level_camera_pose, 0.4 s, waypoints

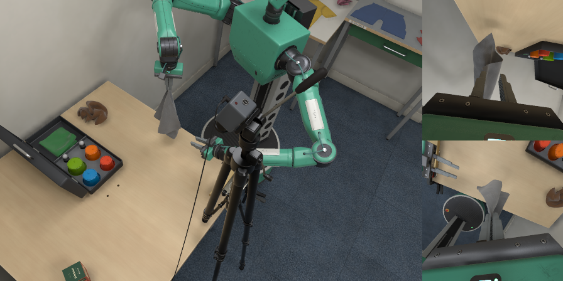R -74 1001 983, 0 100 1, -100 0 2, 2. L 59 1232 870, -75 34 57, -60 0 -80, 26. Base. Camera 1418, 9 81 58, 99 -11 0
R482750496500600501400500502002 L515808467425534557440500420026 B500500500

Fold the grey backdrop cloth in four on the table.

R482750496500600501402500521000 L513808468423532556441500419026
